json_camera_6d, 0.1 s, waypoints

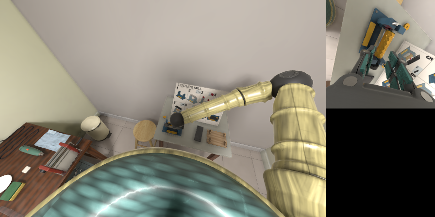R 104 126 848, 10 26 96, 6 -97 25, 38. Camera 864, 0 -62 -78
{"arm": {"position": [0.104, 0.126, 0.848], "rotation": [-0.993, -0.035, 0.111, 0.062, -0.966, 0.253], "gripper": 0.038}}

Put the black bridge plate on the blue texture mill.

{"arm": {"position": [0.149, 0.128, 0.837], "rotation": [-0.974, 0.227, 0.007, -0.213, -0.923, 0.320], "gripper": 0.038}}
